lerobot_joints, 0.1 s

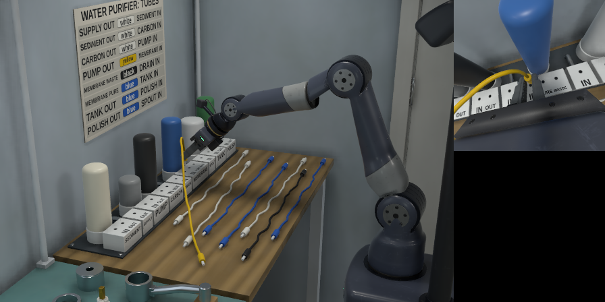R joints 5 30 76 6 29 -9, 689 -40 906, 71 -1 -71, 0 -100 1, 13. Torso joints 300. Base. Camera -53 1498 1526, 35 -87 -34, -93 -37 0
{"j1.pos": 4.8, "j2.pos": 30.1, "j3.pos": 75.8, "j4.pos": 6.4, "j5.pos": 29.2, "j6.pos": -9.2, "grip.pos": 12, "t1.pos": 300.2, "forward.pos": 0.0, "left.pos": 0.0, "turn_left.pos": 0.0}

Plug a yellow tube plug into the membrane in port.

{"j1.pos": 4.8, "j2.pos": 30.1, "j3.pos": 77.2, "j4.pos": 8.4, "j5.pos": 27.1, "j6.pos": -10.2, "grip.pos": 0, "t1.pos": 300.2, "forward.pos": 0.2, "left.pos": 0.0, "turn_left.pos": 0.0}
